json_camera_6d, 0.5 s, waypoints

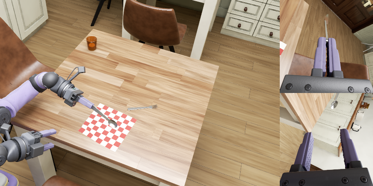R -278 144 910, 59 -12 80, 24 -92 -32, 40. L -185 45 1079, 85 52 -11, -19 10 -98, 2. Camera 1056, 8 -69 -72
{"right": {"position": [-0.278, 0.144, 0.910], "rotation": [-0.775, -0.378, 0.507, 0.240, -0.918, -0.317], "gripper": 0.040}, "left": {"position": [-0.185, 0.045, 1.079], "rotation": [0.496, -0.848, -0.189, -0.193, 0.105, -0.976], "gripper": 0.002}}

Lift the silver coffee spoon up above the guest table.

{"right": {"position": [-0.269, 0.151, 0.913], "rotation": [-0.575, -0.663, 0.480, 0.385, -0.737, -0.555], "gripper": 0.036}, "left": {"position": [-0.242, 0.078, 1.012], "rotation": [0.761, -0.487, 0.428, 0.081, -0.584, -0.807], "gripper": 0.000}}
